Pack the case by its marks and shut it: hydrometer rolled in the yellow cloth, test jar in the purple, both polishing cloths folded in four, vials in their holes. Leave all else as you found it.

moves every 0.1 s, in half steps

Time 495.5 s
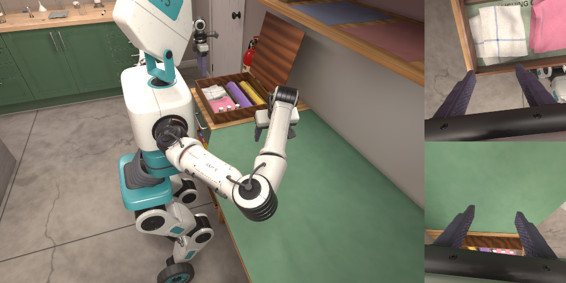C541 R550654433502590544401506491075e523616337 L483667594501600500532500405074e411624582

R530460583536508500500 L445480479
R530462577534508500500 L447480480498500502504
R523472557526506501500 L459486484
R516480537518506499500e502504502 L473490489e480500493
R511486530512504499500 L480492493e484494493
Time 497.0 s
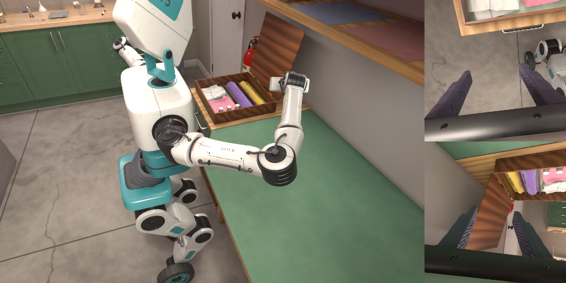C541 R572629487514550586401501516066e539611359 L453655583500600500532500405089e386621571

R538462584522512503500
R538462582522512503500 L500500500
R538462582524512501496
R540462582522512501500
R540462582522512503495
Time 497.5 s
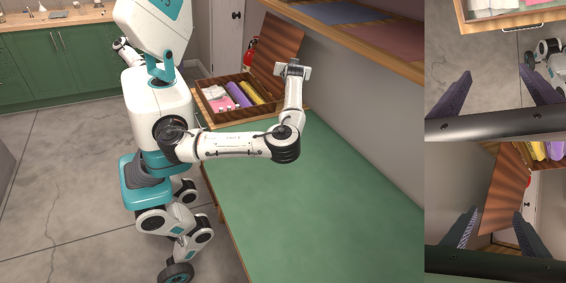C541 R582619510522532592404493526066e545610377 L453655583500600500532500405089e386621571

R538460582522512503500
R538462576522510501500e505486572
R533466567520510501500e501486566
R529472555516510501500e499490556
R522478543512506501500e498494546
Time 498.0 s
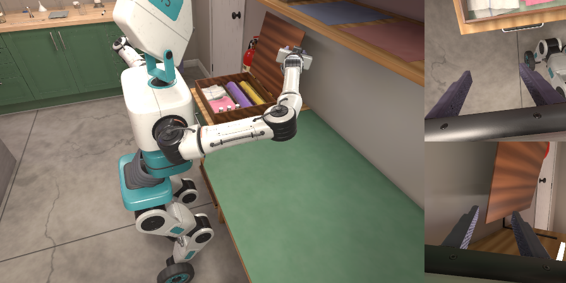C541 R591609530530516594406486532061e546607395 L453655583500600500532500405089e386622571

R517484527508504500500e497494532
R511494512504504500500e499496514
Re500498504
hold
hold
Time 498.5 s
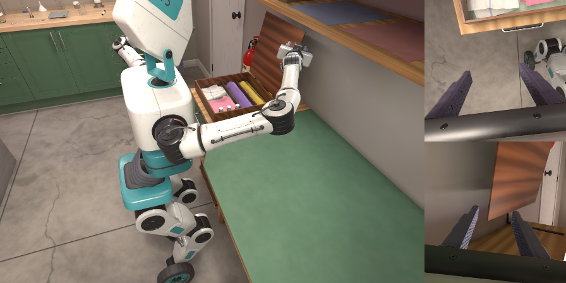C541 R593607533532512594407484534061e546607400 L453655583500600500532500405089e386621571

hold
R504502510500500500497
R509504520
R513506531
R518504535500500498497
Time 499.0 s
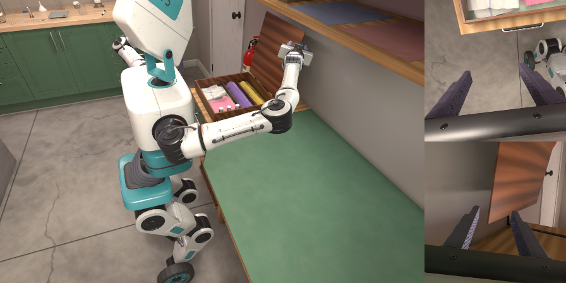C541 R595608538532512594407484534055e546609404 L453655583500600500532500405089e386621571

R520506541
R520506543502500498497
R520506545
R520506543500502498497
R516506539
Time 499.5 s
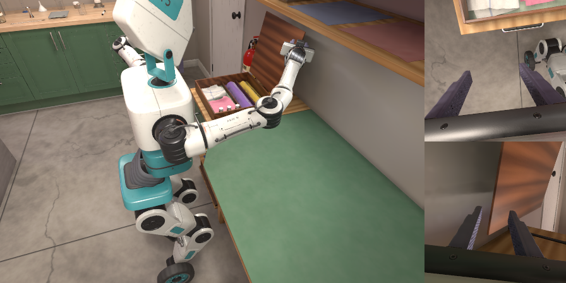C541 R600610550532512594407486534049e544617421 L453655583500600500532500405089e386621571

R512504534500500500497
R509502526
R507502518502500500497
R504500510
R502500502500502500497
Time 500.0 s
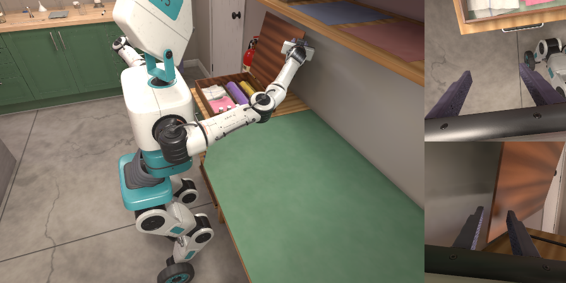C541 R602611555532511594407485533040e539620431 L453655583500600500532500405089e386621571

hold
R500498500500500500497
hold
R500502500500500500497
hold
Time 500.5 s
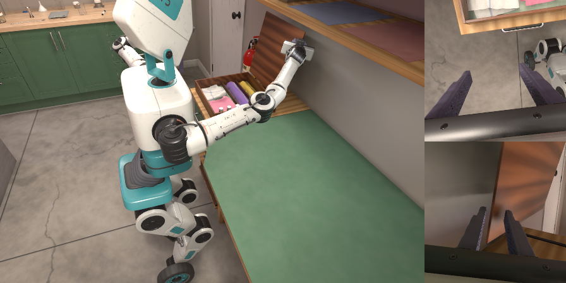C541 R602611555532511594407485534034e539619431 L453655583500600500532500405089e386621571

hold
R500498500
R496496498500500498500
R492496496502498496500
R490496496502498496500
R490498496502498496500
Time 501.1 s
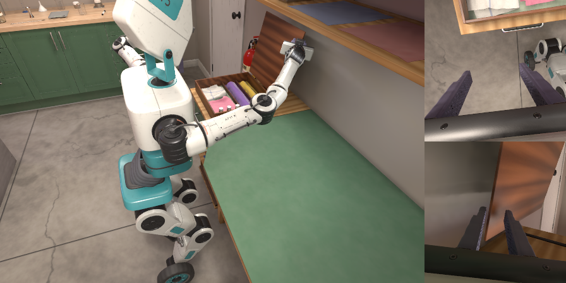C541 R600610555532510594406487533034e540620429 L453655583500600500532500405089e386621571

R488498497502498496500
R490498494502498496500
R488498497502498496500
R488498497502498496500
R488498497500498496500
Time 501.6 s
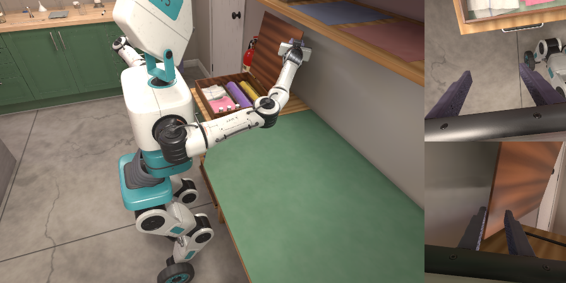C541 R597609554531507595405490531034e542620425 L453655583500600500532500405089e386621571

R488498497500498496500
R486498497502498496500
R488498497502498496500
R488498497502498494500
R488498497
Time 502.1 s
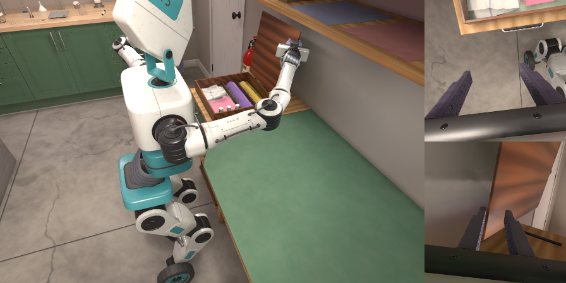C541 R594609553529504595405494530034e544620421 L453655583500600500532500405089e386621571

R488498497502498496500
R488498497502498496500
R488500497502498496500
R488498497500498496500
R488500497500498496500
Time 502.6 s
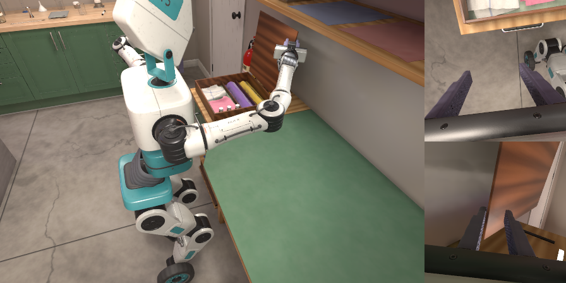C541 R591608552528502596404497528034e545619418 L453655583500600500532500405089e386621571

R488500497502498496500
R488498497502498496500
R488498497502498496500
R488498497502498496500
R488500497502498496500
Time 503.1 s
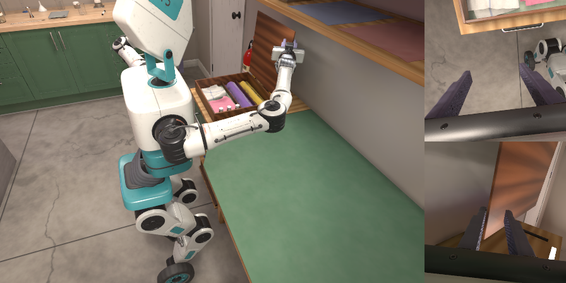C541 R588608551527500596404501527034e545617415 L453655583500600500532500405089e386621571

R486500497502498496500e500476490
R488500497500498496500e496470490
R488500497500498496500e496470492
R484500499502498496500e496468494
R484500499502498496500e492464496
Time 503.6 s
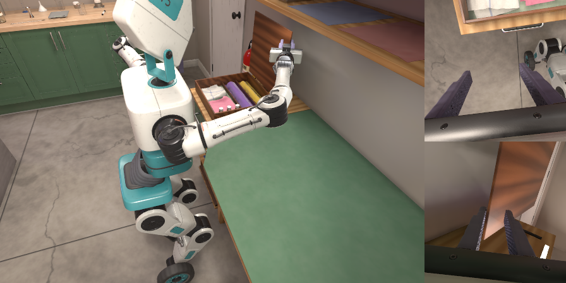C541 R585608550525497597403504525034e544610413 L453655583500600500532500405089e386621571

R488502497500498496500e490464496
R494502496500498496500e492474498
Re496488498
R500500498
hold
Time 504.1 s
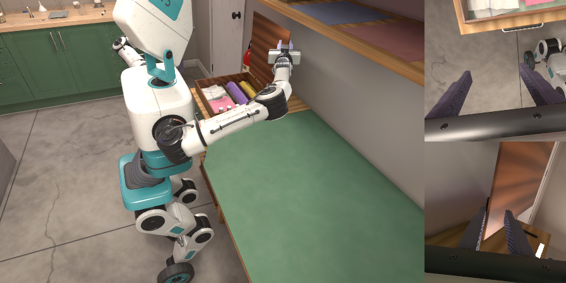C541 R583608549524496597403506524034e543604413 L453655583500600500532500405089e386621571

hold
R496500500
R490500496500500498500
R482500495502496494500
R476500493502492490500
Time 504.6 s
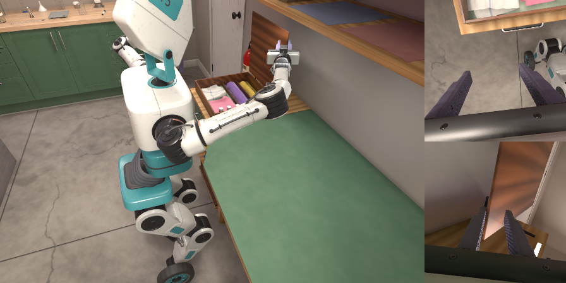C541 R581608548523495597403508523034e543603411 L453655583500600500532500405089e386621571

R467504489501488488500
R461504486503486484500
R457506486503486484500
R457508486501484482500
R455510488501482482500
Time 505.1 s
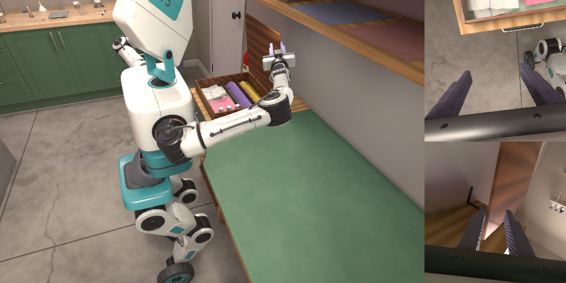C541 R571610545509491599403522511034e545605406 L453655583500600500532500405089e386621571

R455510486501484482500
R455512486501484482500
R457514486499482482500
R457514488499482482500
R457516488497482480500
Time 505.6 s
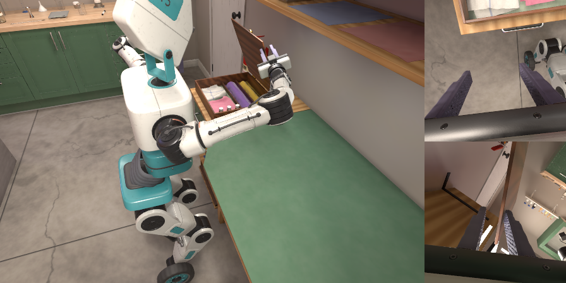C541 R559613541491490599408539496034e544602404 L453655583500600500532500405089e386621571

R459518488497482480500
R459520490497482480500
R459522490495484480500
R461522490495484480500
R461524490495484480500
